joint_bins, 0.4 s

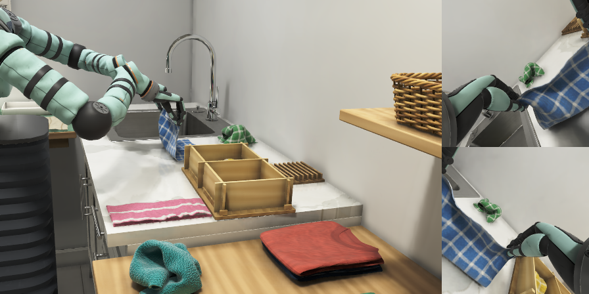R joints 46 28 -48 105 35 -99 94, 533 -70 121, 30 0 -95, 95 0 30, 0, tips 13 37 105, 19 45 106, 3 40 106. L joints 57 46 -64 110 42 -90 106, 532 121 122, 30 0 -95, -95 0 -30, 0, tips 12 -34 106, 17 -44 106, 4 -42 105. Torso joints 361. Base. Camera 167 -1450 443, 33 90 -27, 94 -34 3

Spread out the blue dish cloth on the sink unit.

103 132 109 150 91 130 147 0 128 128 128 128 128 128 128 128 128 101 127 118 150 89 116 149 0 128 128 128 128 128 128 128 128 128 127 128 128 128
